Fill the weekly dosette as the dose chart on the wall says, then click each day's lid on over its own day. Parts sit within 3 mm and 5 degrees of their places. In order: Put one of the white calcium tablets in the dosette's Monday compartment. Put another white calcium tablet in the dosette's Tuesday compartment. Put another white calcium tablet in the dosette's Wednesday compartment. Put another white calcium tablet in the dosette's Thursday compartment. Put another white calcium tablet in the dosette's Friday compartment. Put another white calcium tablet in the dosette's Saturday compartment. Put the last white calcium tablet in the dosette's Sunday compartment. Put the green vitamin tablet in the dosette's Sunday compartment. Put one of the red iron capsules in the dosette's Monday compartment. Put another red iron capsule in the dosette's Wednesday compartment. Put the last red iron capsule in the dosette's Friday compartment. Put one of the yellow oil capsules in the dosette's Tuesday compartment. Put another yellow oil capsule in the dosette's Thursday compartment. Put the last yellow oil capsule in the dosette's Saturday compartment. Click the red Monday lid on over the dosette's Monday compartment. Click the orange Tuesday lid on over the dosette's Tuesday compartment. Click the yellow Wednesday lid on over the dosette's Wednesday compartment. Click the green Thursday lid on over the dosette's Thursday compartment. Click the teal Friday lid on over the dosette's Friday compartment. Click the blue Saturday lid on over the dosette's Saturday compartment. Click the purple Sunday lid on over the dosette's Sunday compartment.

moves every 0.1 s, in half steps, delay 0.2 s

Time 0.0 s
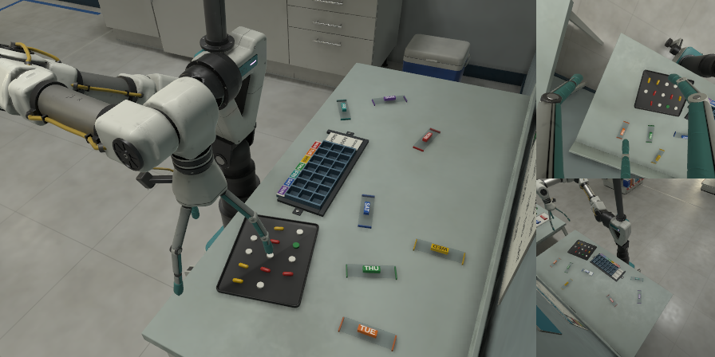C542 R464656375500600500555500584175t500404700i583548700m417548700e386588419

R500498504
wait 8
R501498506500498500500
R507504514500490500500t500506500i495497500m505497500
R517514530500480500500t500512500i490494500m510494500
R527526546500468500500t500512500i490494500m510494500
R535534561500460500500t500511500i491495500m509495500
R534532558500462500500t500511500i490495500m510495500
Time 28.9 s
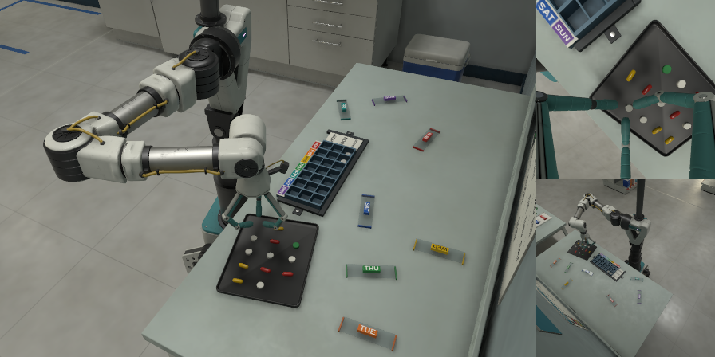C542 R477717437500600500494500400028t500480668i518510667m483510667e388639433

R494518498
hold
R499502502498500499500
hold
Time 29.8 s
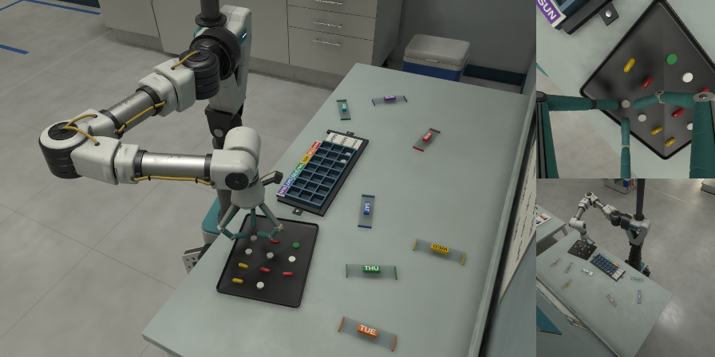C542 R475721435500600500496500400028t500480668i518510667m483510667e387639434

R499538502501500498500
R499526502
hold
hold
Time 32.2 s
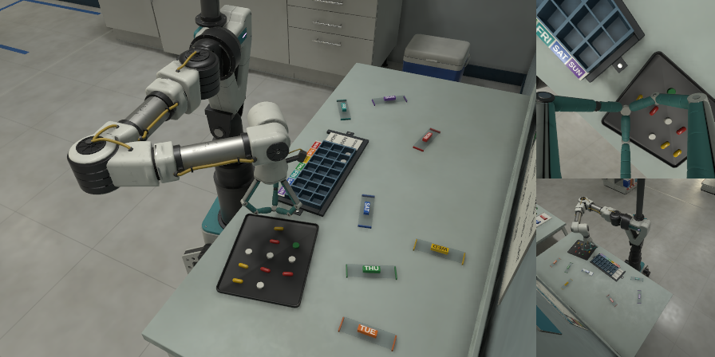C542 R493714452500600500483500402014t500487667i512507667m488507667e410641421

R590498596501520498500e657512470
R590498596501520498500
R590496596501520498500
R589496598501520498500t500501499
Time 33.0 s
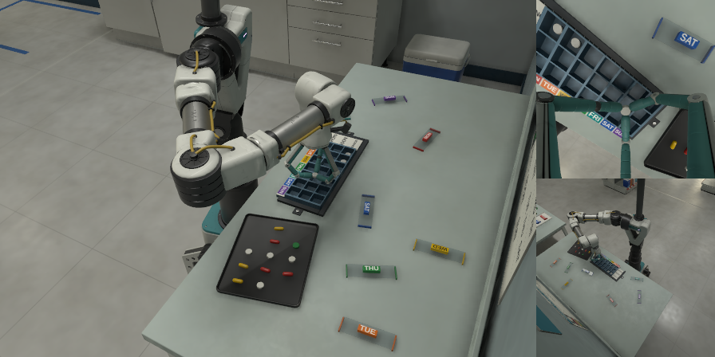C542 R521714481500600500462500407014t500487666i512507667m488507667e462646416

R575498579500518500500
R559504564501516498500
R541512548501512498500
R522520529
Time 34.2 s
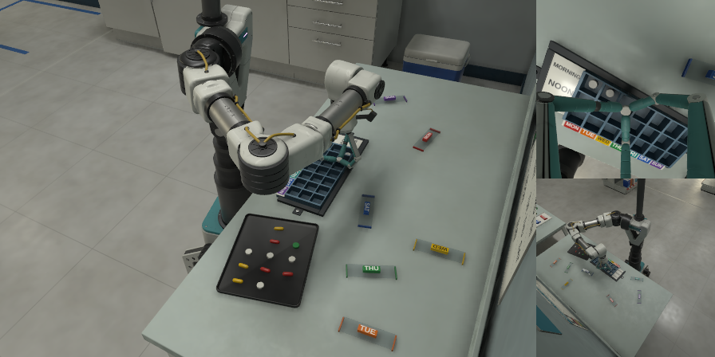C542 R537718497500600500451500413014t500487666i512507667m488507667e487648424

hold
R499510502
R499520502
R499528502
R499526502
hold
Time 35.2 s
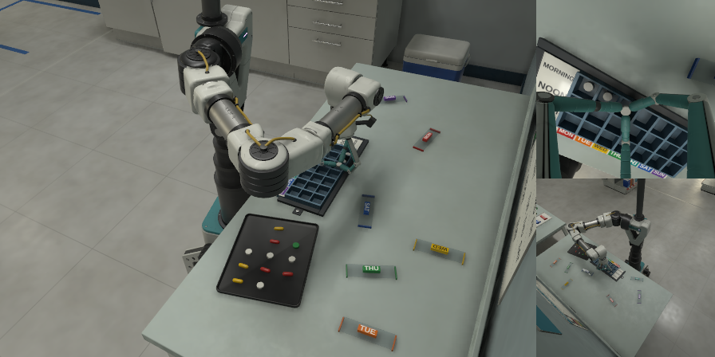C542 R537723496500600500451500413014t500487666i512507667m488507667e486650424

R499500502t500497500i502501500m498501500
Rt500497500i503502500m497502500
Rt500497501
Rt500497501
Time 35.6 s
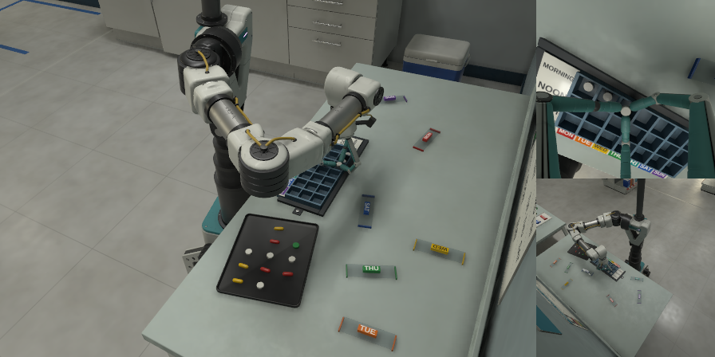C542 R537723496500600500451500413017t500486665i513507666m486508666e486650424

Rt500495502i503502501m497502501
R501490503t500494502i503502502m497502501
R498478499i503502502
R489462481500502500500i502501501
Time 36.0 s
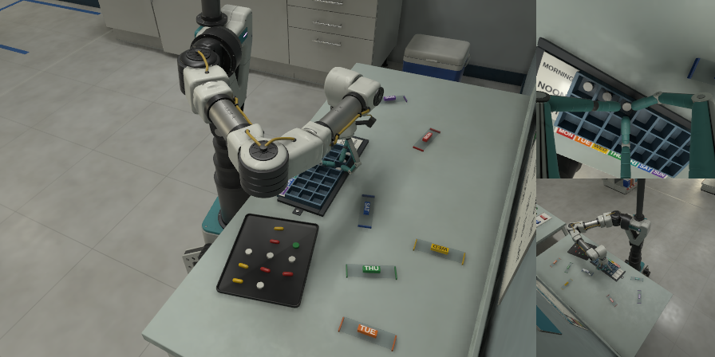C542 R537723496500600500451500413025t500482666i516509667m483510667e486650424

R476450456t500501500i500500499
R460452422t500501500m501499500
R447462394500502500500
R439478377e345482457
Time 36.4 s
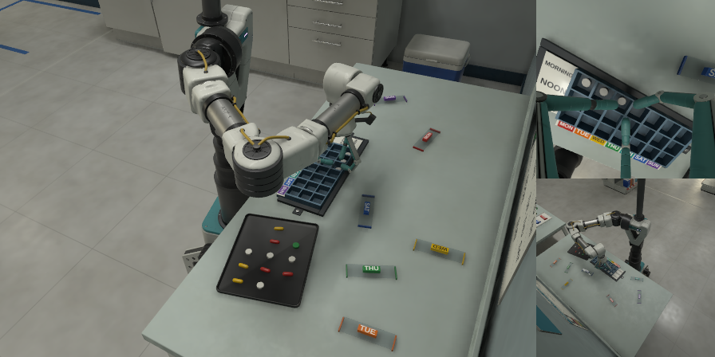C542 R535718493500600500450500413028t500480667i518510667m482510667e483648422

R435488368499502502500e335484465
R434494367499502502500
R434496367
R434498367499504502500
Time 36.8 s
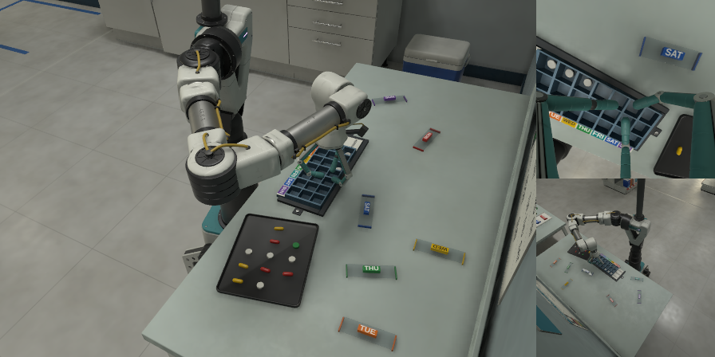C542 R526714474500600500450501414027t500480667i517510667m483510667e462645416

R434498367i500500501
R434498367t500500501
R434496367
R434498367500502500500
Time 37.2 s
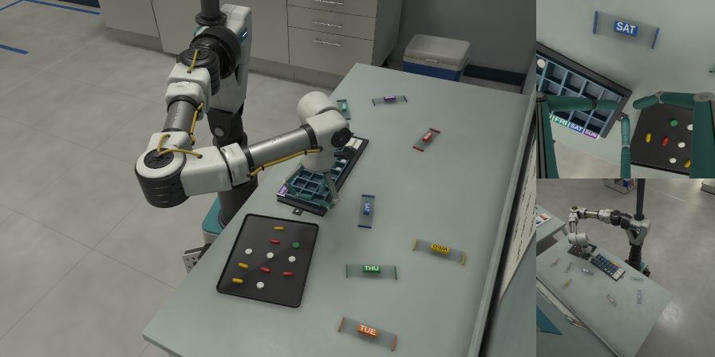C542 R516714453500600501448500414027t500480667i517510667m483510667e438644415

R435498368
R440502376498504499500e414494523
R446508389e429498521
R457520412e450502518
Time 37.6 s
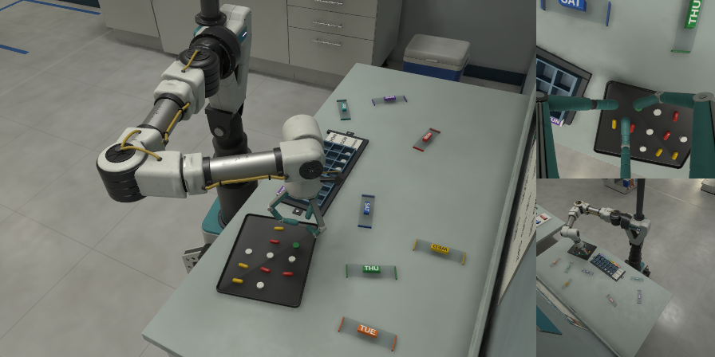C542 R506714432500600501448501415027t500480668i517510668m483510667e420642418

R468528439
R480532465
R491528485
R495518497
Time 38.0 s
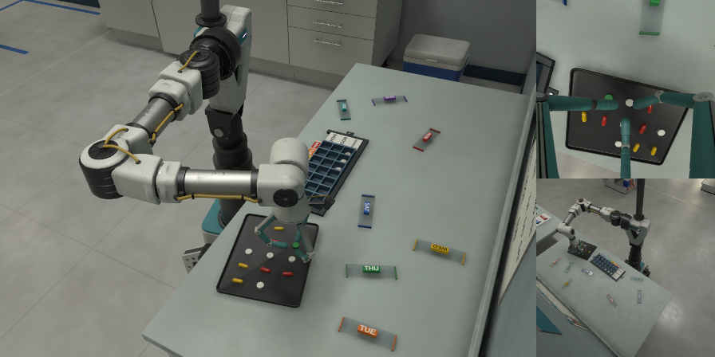C542 R499718417500600500447501416027t500480668i517510668m483510667e410642421

hold
hold
hold
hold
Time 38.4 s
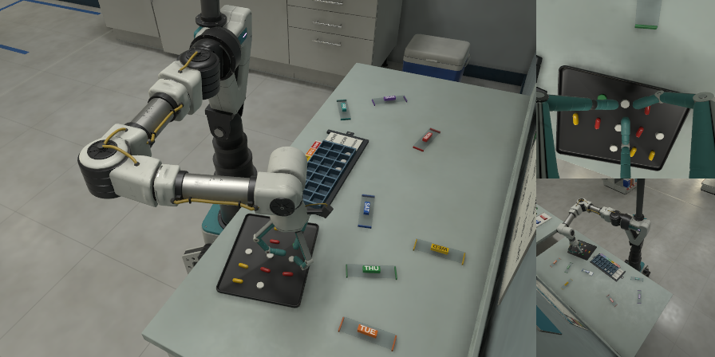C542 R498721416500600500447500415027t500480668i517510668m483510667e410642421

R501514503
R502528504499502502500
R501538503
R501536503
R498524503500500500500
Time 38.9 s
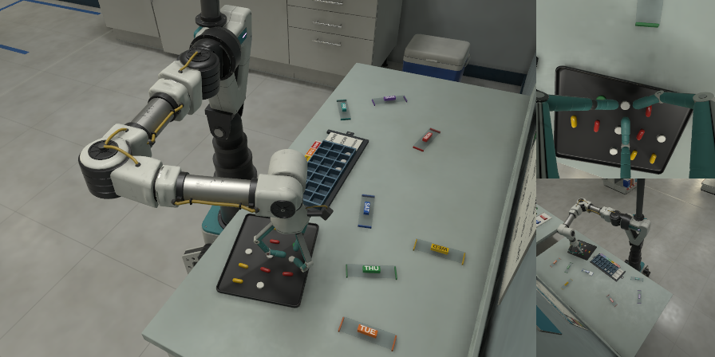C542 R499724417500600500446500416027t500480668i517510668m483510667e410642421

hold
R498504503
Rt500502501i497498500m502499501
Rt500504501i495497500m504498501
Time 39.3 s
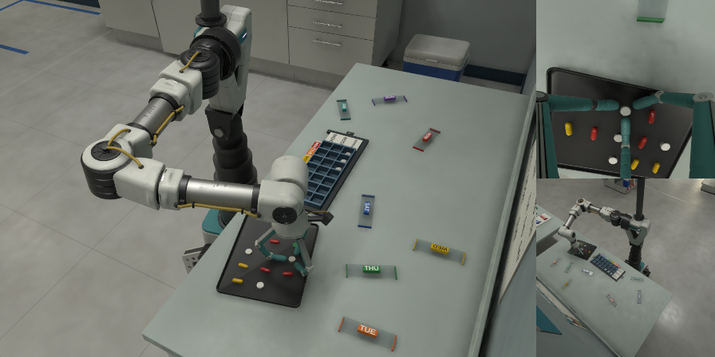C542 R499727417500600500446500416026t500481667i517510668m483510667e411642421

Rt500504501m504498500
Rt500504501i496497500m505497500
Rt500504501i496497500m504497500
Rt500504501i499500500m501500500
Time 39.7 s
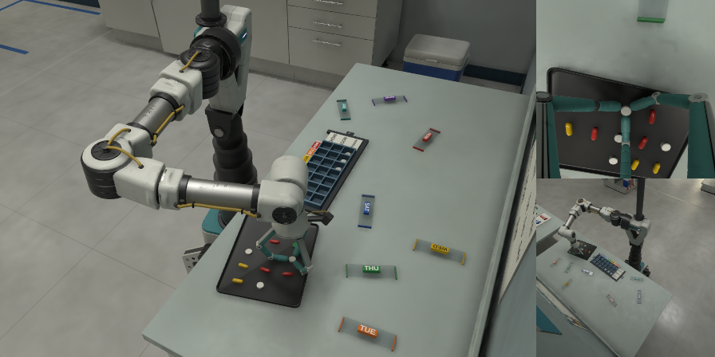C542 R499727417500600500446500416016t500486667i513507668m487508668e411642421

Rt500501499i497499498m502499498
Rm503498498
R497502501
R499490502
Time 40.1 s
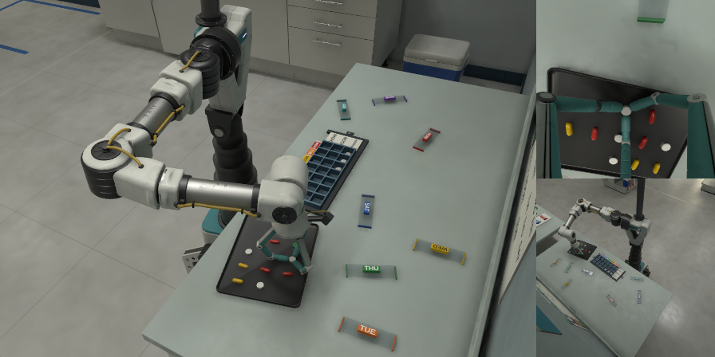C542 R499727417500600500446500416014t500488666i512507667m488507667e411642421

R500478504m503499499
R509462523
R518448545
R534438577500498500500
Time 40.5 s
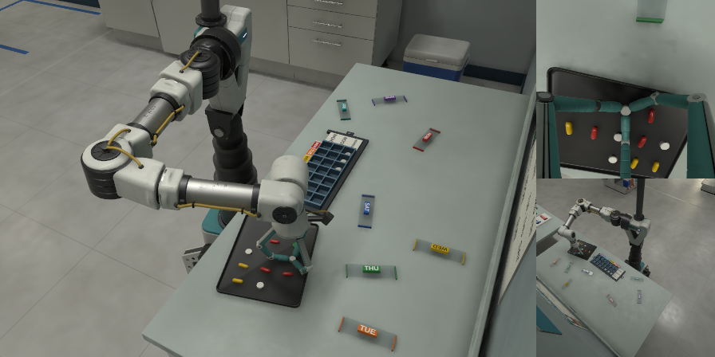C542 R499726417500600500446500416014t500487666i512506667m488507667e411642421

R545434600
R551446616
R554464623500498500500
R555482626
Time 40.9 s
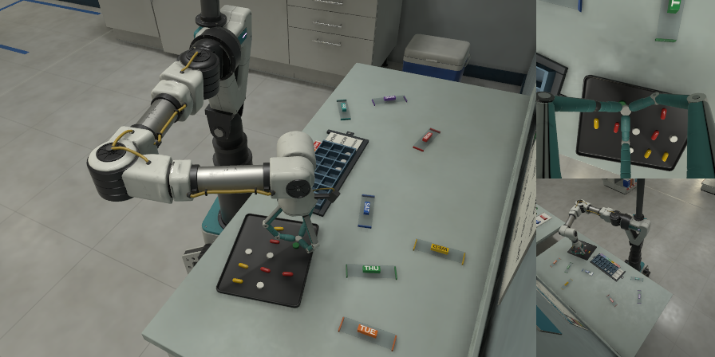C542 R505716430500600500447500415014t500487666i512506667m488507667e417642418

R555492626500496500500e594506480
R555496626
R555496626
R556496624502498501500
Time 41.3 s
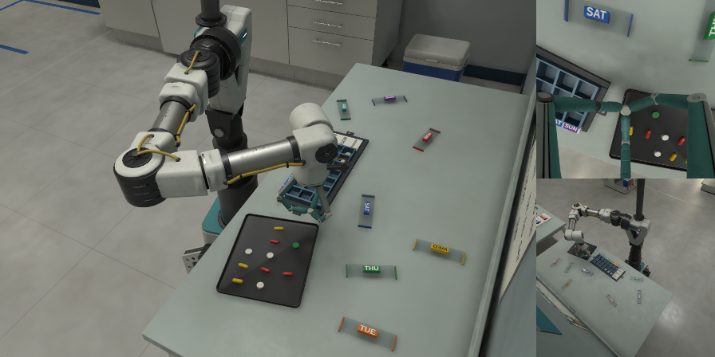C542 R513715446500600500448500415014t500487666i512506667m488507667e428644416

R555498626
R556498624503496499500
R553498625e628504516
R549498615
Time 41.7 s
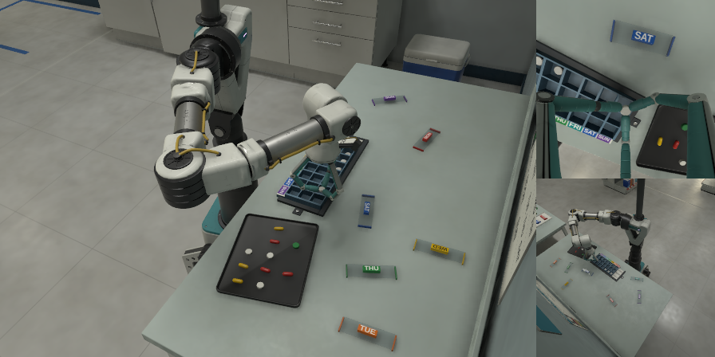C542 R523714468499600500449500414014t500487666i512506667m488507667e453645415

R544498605
R535506582501498498500
R523512560
R513520535
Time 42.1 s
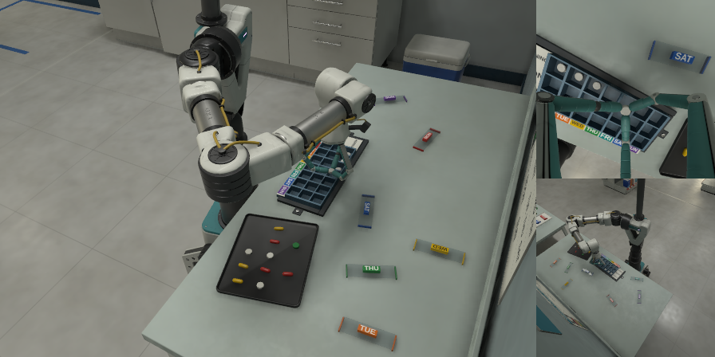C542 R530714483499600500450500414014t500487666i512506667m488507667e468645417

R505520518
R502516508
hold
R498502503497500501500
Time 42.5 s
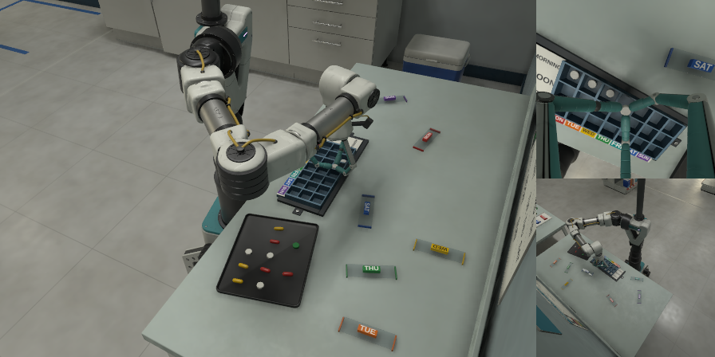C542 R532717488500600501450501413014t500487666i512506667m488507667e476647420

hold
hold
R499498502500500500500
hold
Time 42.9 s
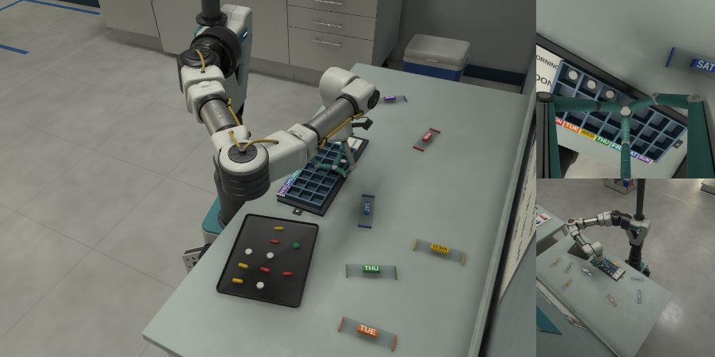C542 R532718488500600500450500413014t500487666i512506667m488507667e477647420

hold
Ri498499500
hold
R500500504
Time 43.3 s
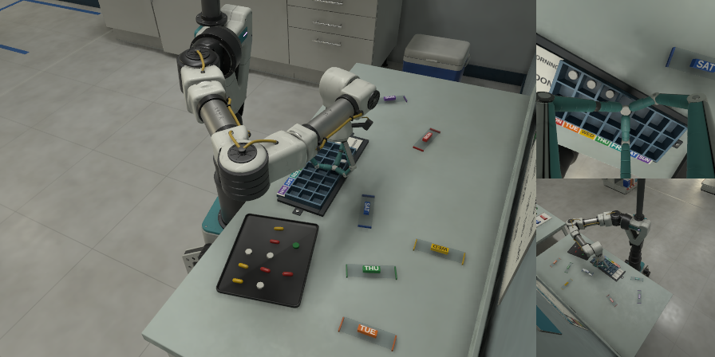C542 R532718488500600500450500413014t500487666i512506667m488507667e477648420

R498508506
R497518508498498499500
R497524505
R497524505m502498499
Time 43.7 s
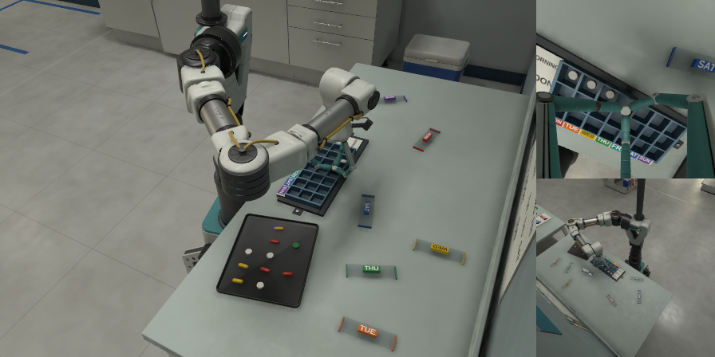C542 R532719488500600500450500413014t500487666i512506668m489507667e477648420

R498518503
Ri498499499m502499499
Rt500501500i499500500m501500500
Rt500499500i501500500m500501500
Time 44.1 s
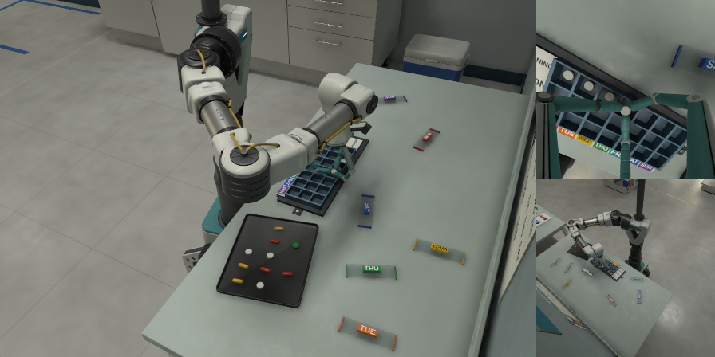C542 R532723489500600500451500413014t500487666i512506667m488506667e477649420

Rt500498500i502501500m499501500
Rt500497500m498501500
Rt500496501i503502501m497502500
Rt500495501i503502501
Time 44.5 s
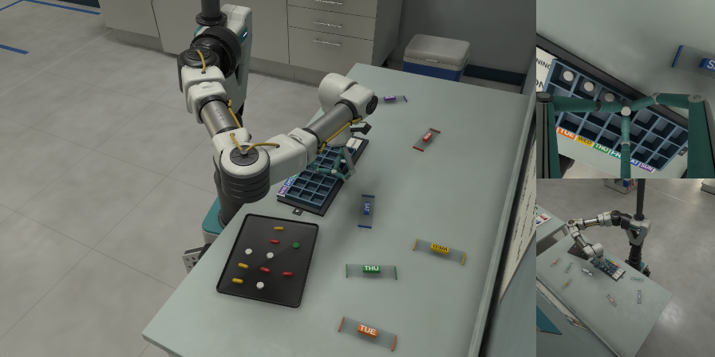C542 R532723489500600500451500413015t500487665i513507667m487507667e477649420

Rt500495502m497502501
R499498502t500494502i505503502m496502501
R499490502t500494502i505503501m496502501
R497478501t500494503i505503501m496502501
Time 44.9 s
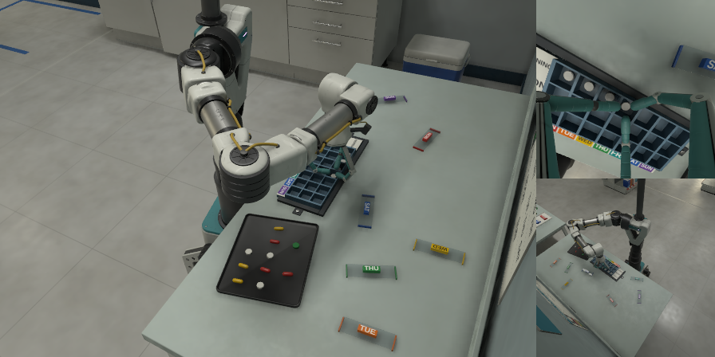C542 R532723489500600500451500413021t500484665i514508667m485509667e477649420

R486462484t500499501m498501501
R472450463500498500500t500502500i499500500m501500500
R451454432i498499500
R434464410
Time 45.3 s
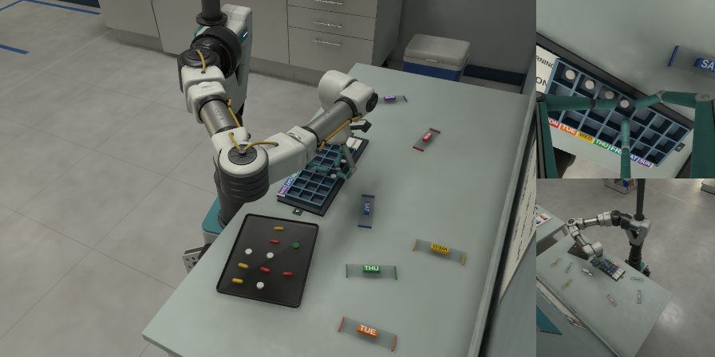C542 R531720488500600500451500413031t500478668i519511668m481511668e476649420

R427478396500498500500m501499500
R421488390
R421494387
R421496387500498500500
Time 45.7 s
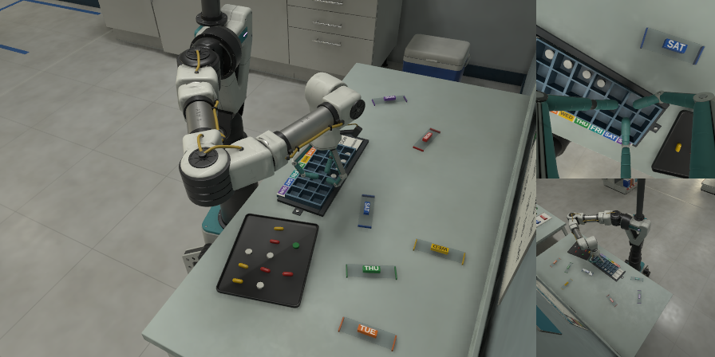C542 R520714472500600500452500412027t500480668i517510668m483510668e453645415

R421496387
R421496387499496502500
R419496386
R421496387e366486535
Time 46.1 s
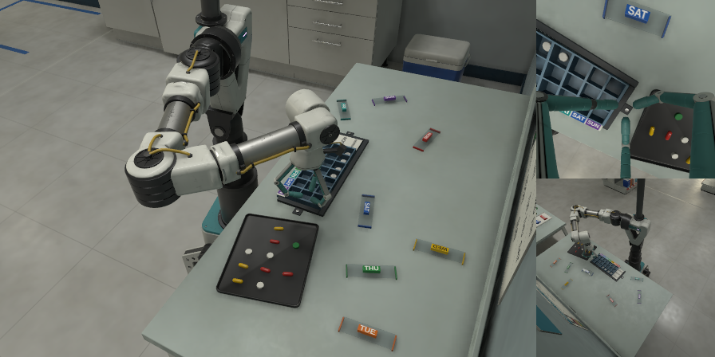C542 R510714456501600501453501412027t500480668i517510668m483510668e434644415

R419498386498498499500e373492542
R420498389498498499500
R425502395
R434510407499498502500
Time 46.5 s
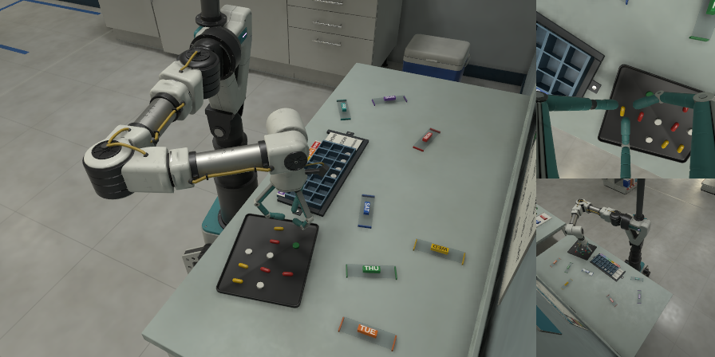C542 R498714438500600500455500411027t500480668i517510668m483510668e413641420

R447520428499498502500
R463530447
R477532469
R490528486
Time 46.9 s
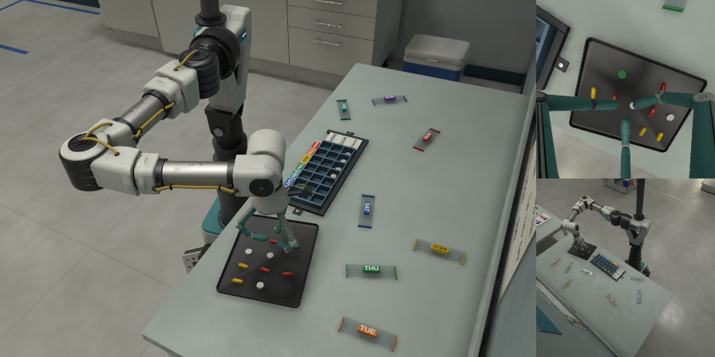C542 R487717423500600500456500410027t500480668i517510668m483510668e398640427

R495518497
hold
hold
hold
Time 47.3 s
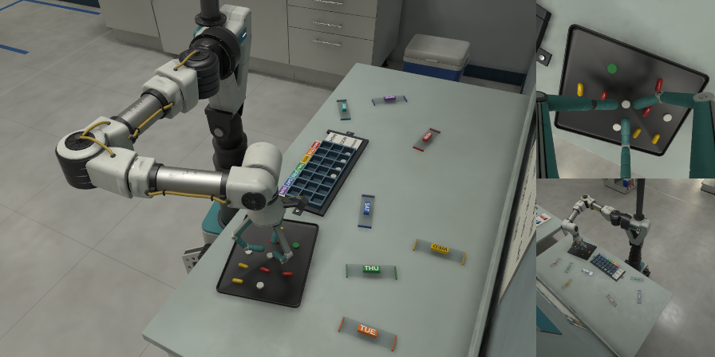C542 R486721421500600500456500410027t500480668i517510668m483510668e397640427

R501498503
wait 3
R499512502500494500500
R499528502500488500500
R497538501500488500500
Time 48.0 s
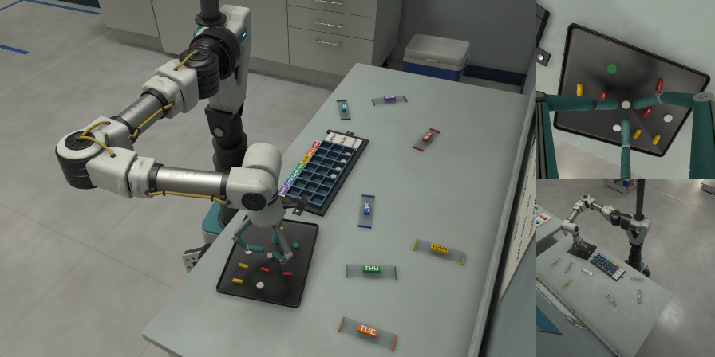C542 R486721421500600500456500410027t500480668i517510668m483510668e397640427

R497536501
R498524503
hold
hold
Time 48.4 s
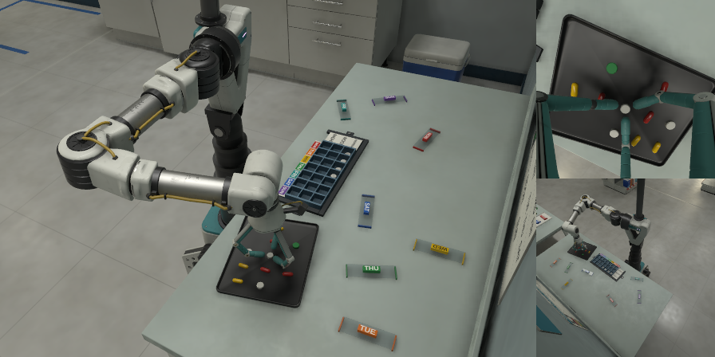C542 R485727420500600500461500408027t500480668i517510668m483510668e398640427

Rt500502501i497498500m503499500
Rt500504501i496497500m504497500
Ri496497500m504497500
Rt500504501i496498500m504497500
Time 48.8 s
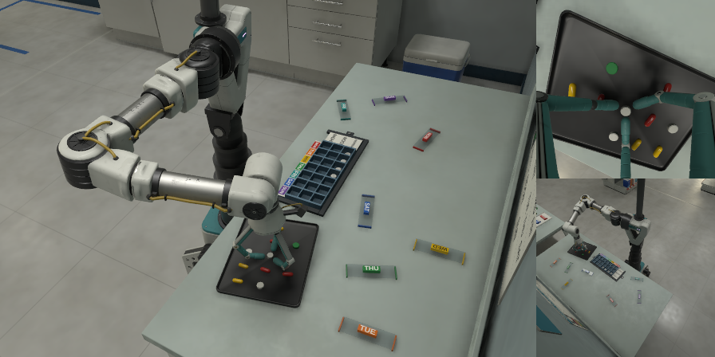C542 R486727421500600500461500408025t500481667i517510668m484510668e398640427

Rt500504501i496498500m504498500
Rt500504501i495498500m505498500
Rt500500499i498499499m502499499
Rt500500499i497498498m503499498
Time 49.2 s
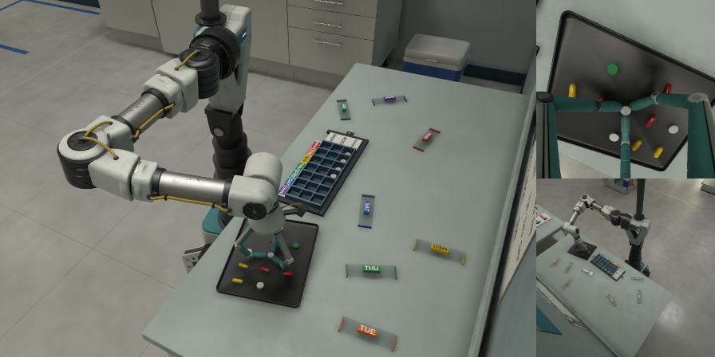C542 R486727421500600500461500408014t500487667i512507668m488506668e398640427

R497500501
R499490502i497499499
R500478504
R511462519e504506498
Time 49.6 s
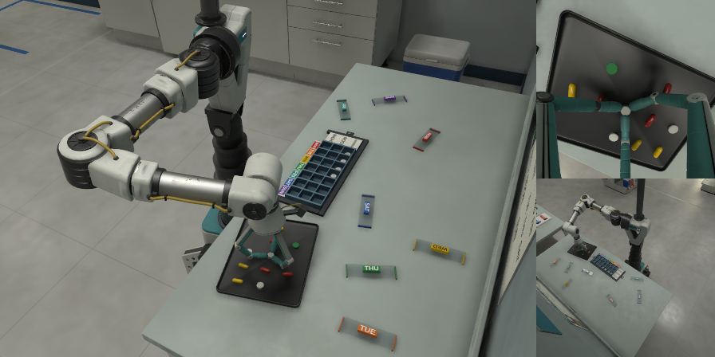C542 R486727420500600500461500408013t500487666i512506667m489506667e398640427

R524446540498502499500m502499499e514508493
R541436565e535510482
R556434583500504500500
R565446599500504500500
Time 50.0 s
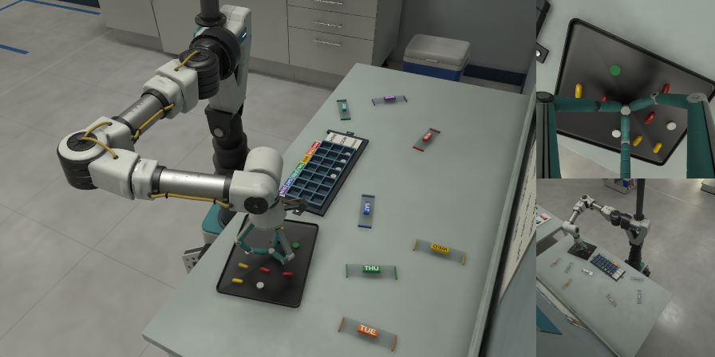C542 R487723422500600500461500408014t500486667i512506668m489506667e398640426

R569466604500506500500
R569482607
R569492607500506500500
R569496607
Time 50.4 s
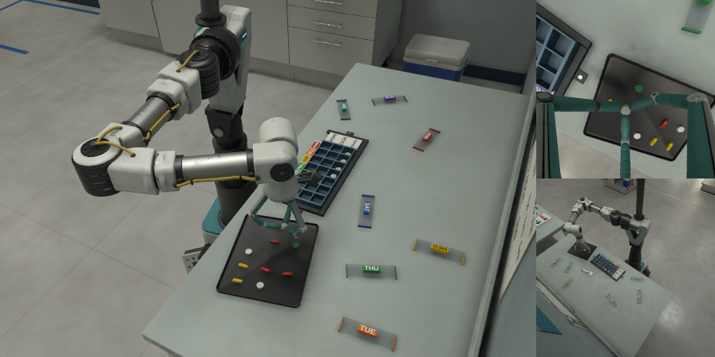C542 R496715435500600499459500409014t500486667i512506668m489506667e409641422

R569496607503506499500
R569496607
R569498607503504499500e627506487
R569498607501504498500
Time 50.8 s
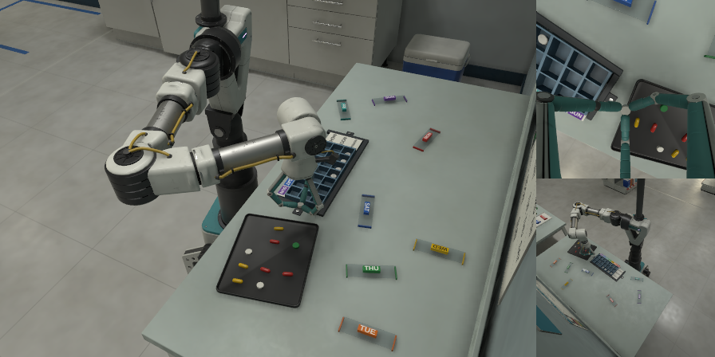C542 R507714451500600499456499410014t500486667i512506668m489506667e426643416

R568498606500506500500t500502499
R563496598
R557498589500504500500
R545506570501504498500
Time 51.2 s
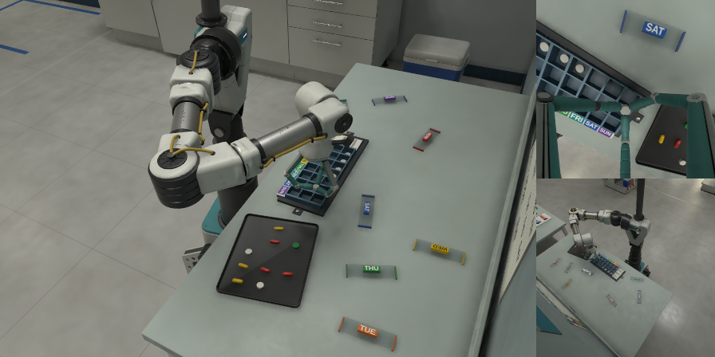C542 R518714467500600500454500411014t500486667i512506668m489506667e448644414

R531514551
R515520531
R506520516
R503514507
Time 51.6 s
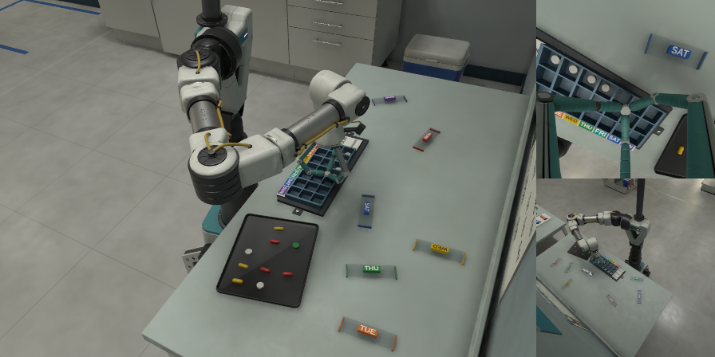C542 R526715479500600500452500412014t500487666i512506668m489506667e464645416

R500508504
hold
hold
hold
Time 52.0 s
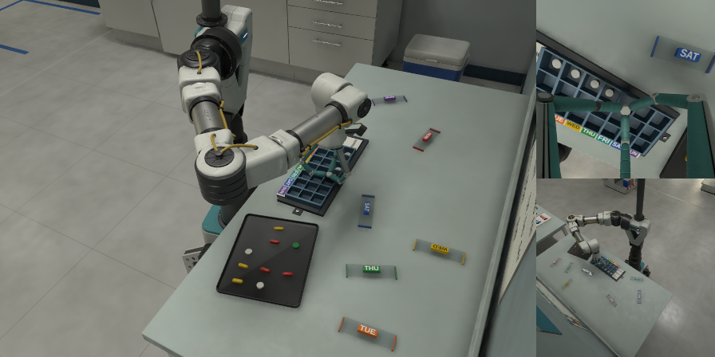C542 R528718481501600500452501412014t500487666i512506668m489506667e466647417

hold
R499510502497500501500
R500520500
R500528500
R500526500
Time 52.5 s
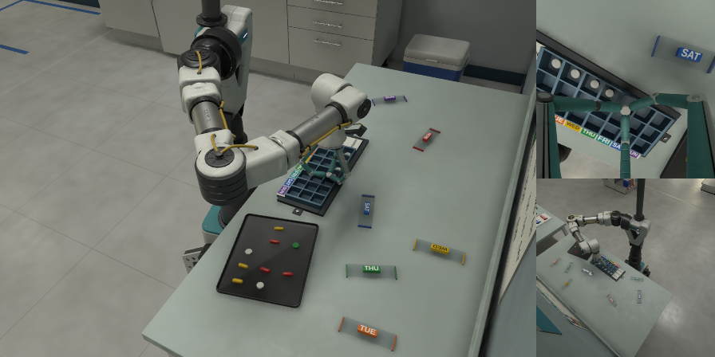C542 R527718481501600500452501412014t500487666i512506668m489506667e466647417

R499518502
Rt500501500i498499499
Ri499500500m501500500
Rt500499500i501500500m499500500
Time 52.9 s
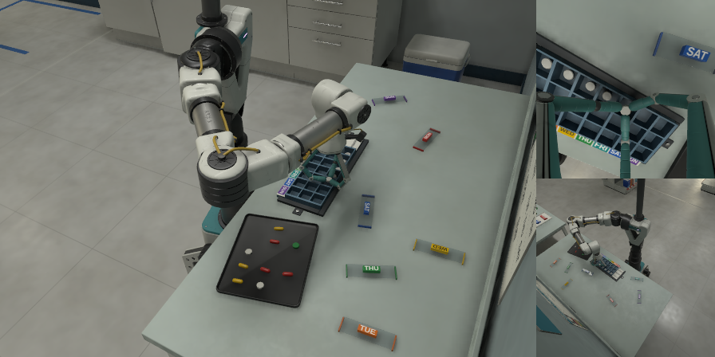C542 R527723480500600499452500412014t500487666i512506668m489506667e467649417

Rt500498500i501501500m499501500
Rt500497500i502501500m498501500
Rt500496501i503502501m497502501
Rt500496501i503502501m497502501
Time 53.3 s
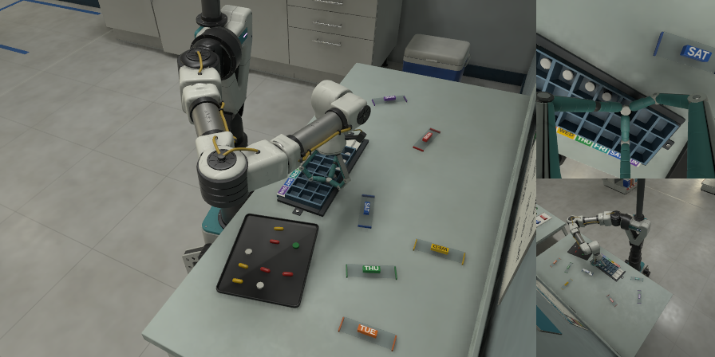C542 R528723480500600500452500412015t500487666i512507667m488506667e467649417

Rt500495502i503502501m497502501
R498498503t500494502i504502501m496502501
R498490503t500493502i505503501m495503501
R496478500t500493503i505503501m495503501
